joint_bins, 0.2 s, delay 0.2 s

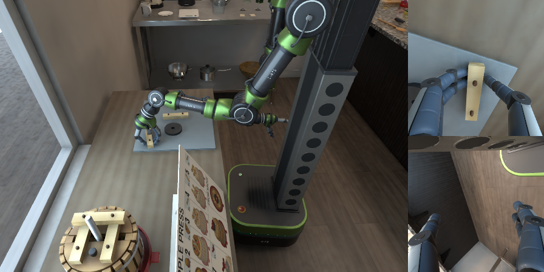R joints -10 -8 28 7 -109 10, -73 -236 588, -75 -13 -64, 65 -7 -75, 126, tips 0 -75 146, 12 74 147, -12 74 147. L joints -9 15 80 -21 -61 -147, 622 165 810, 0 0 -100, 94 34 0, 28, tips 0 23 146, 12 -23 147, -12 -22 147. Torso joints 647. Base. Camera 310 998 1604, 6 -74 -67, -100 -7 0

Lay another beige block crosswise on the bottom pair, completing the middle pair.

128 128 128 128 128 128 255 128 128 128 128 128 128 128 128 128 128 128 128 128 128 128 16 128 123 125 128 131 126 128 131 126 128 128 128 128
